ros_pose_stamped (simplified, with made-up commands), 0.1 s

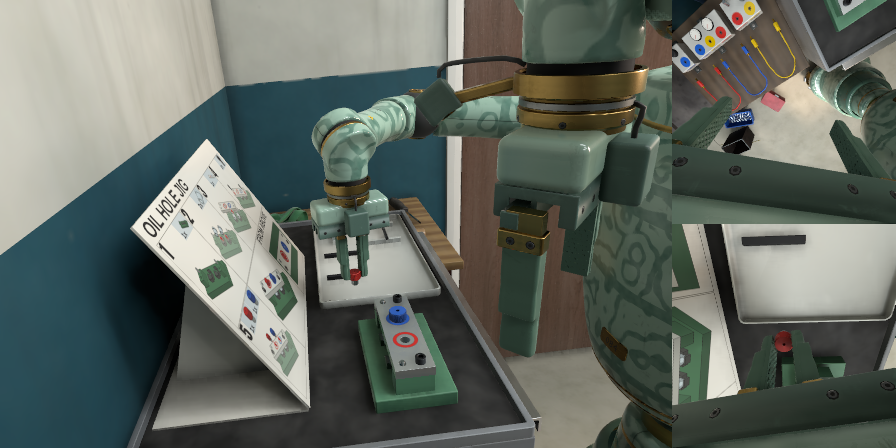R 527 -111 1033, 0 -1 -100, -98 -20 0, 18. L 418 272 1204, 1 0 -100, -71 -70 0, 110. Base. Camera 577 545 1388, -4 -92 -39, -99 8 -9
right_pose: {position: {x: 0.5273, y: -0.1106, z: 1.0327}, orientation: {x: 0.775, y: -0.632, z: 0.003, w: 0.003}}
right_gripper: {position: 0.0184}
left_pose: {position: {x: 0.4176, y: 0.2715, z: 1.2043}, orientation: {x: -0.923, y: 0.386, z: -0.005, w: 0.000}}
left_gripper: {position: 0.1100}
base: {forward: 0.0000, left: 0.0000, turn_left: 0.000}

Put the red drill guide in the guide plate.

right_pose: {position: {x: 0.5163, y: -0.0650, z: 1.0621}, orientation: {x: 0.789, y: -0.614, z: 0.003, w: 0.003}}
right_gripper: {position: 0.0084}
left_pose: {position: {x: 0.4175, y: 0.2717, z: 1.2042}, orientation: {x: -0.923, y: 0.386, z: -0.005, w: 0.000}}
base: {forward: -0.0001, left: 0.0000, turn_left: 0.000}
